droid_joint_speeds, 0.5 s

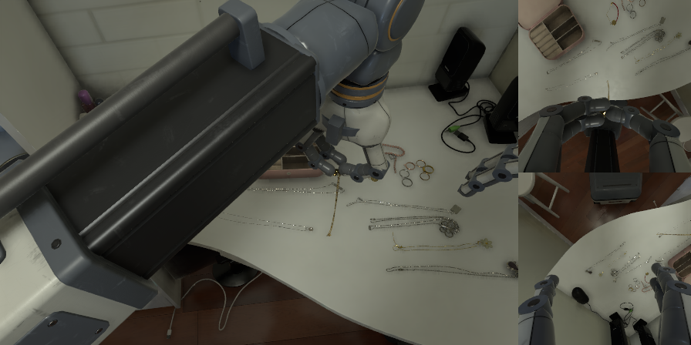R joints -4 102 202 0 -102 -86, 658 -131 303, 0 0 -100, 0 100 0, 126, tips 0 -75 146, 12 74 147, -12 74 147. L joints -8 98 152 0 -97 103, 614 89 249, 1 -1 -100, 8 -100 1, 0, tips 0 10 129, 12 -2 130, -12 -8 131. Torso joints 658. Camera 344 -22 653, 41 40 -82, 63 -77 -6

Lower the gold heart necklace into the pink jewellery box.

[0.00, 0.00, 0.000, 0.00, 0.00, 0.00, 0.00, 0.000, 0.000, 0.000, 0.000, 0.000, 0.000, 0.000, 0.000, 0.000, 0.28, -0.01, 0.108, 0.00, 0.02, 0.23, 1.00, 0.000, 0.000, 0.000, 0.000, 0.000, 0.000, 0.000, 0.000, 0.000, 0.000]
